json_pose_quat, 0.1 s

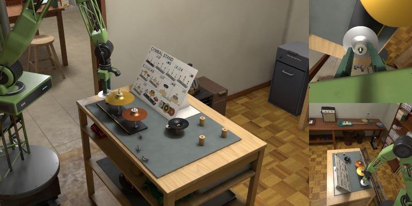R 593 138 859, 0 0 -100, 5 -100 0, 40. Base. Camera 1407 -1446 1805, -28 82 -50, 95 32 0
{"arm": {"position": [0.593, 0.138, 0.859], "rotation": [0.000, 1.000, 0.026, 0.000], "gripper": 0.040}, "base": [0.000, 0.000, 0.000]}

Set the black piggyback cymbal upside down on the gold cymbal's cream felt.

{"arm": {"position": [0.603, 0.133, 0.894], "rotation": [0.000, 1.000, 0.026, 0.001], "gripper": 0.080}}
